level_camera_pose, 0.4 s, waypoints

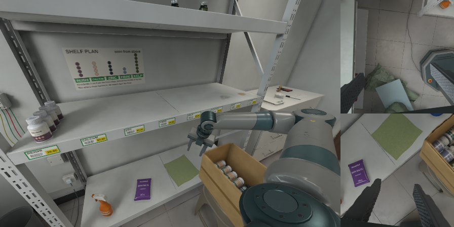R 145 534 545, -10 96 27, 90 20 -38, 63. L -711 3 -102, 0 100 0, 76 0 64, 128. Base. Head -40 28. Camera 1108, 0 46 89, 100 0 0
R536633386490596527590520462063 L322501225500600500576500564128 B500500500 E500500

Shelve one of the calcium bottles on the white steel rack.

R575653389502598517575510434063
